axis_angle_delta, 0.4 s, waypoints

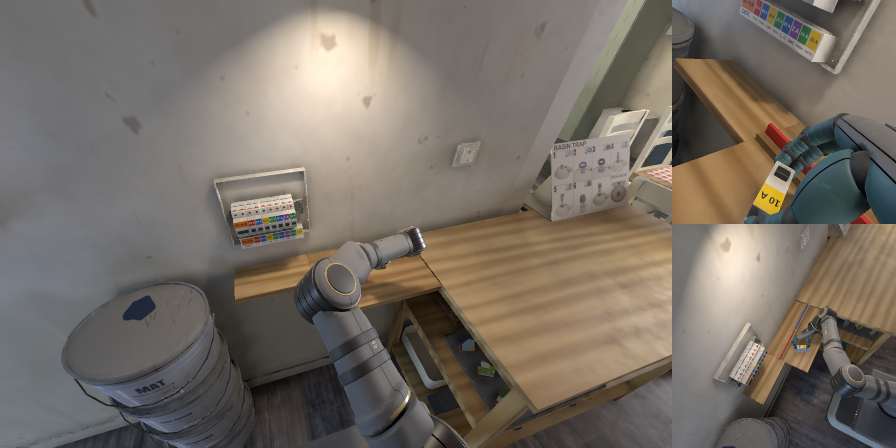R 521 -60 914, -10 40 -91, 90 42 8, 45, tips 13 10 105, 18 68 105, 3 68 105. Base. Head -17 38. Camera 22 133 1527, 75 -23 -62, -29 -96 0

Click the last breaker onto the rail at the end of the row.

position: 0.0 0.1 0.2; rotation: -0.79 -0.24 0.56 2.2; gripper: 2.7; thumb: 0.0 0.9 -0.1; index: 0.0 -0.6 -0.1; middle: 0.0 -0.5 -0.1
base: 0.0 0.0 0.0
head: 0.2 0.0
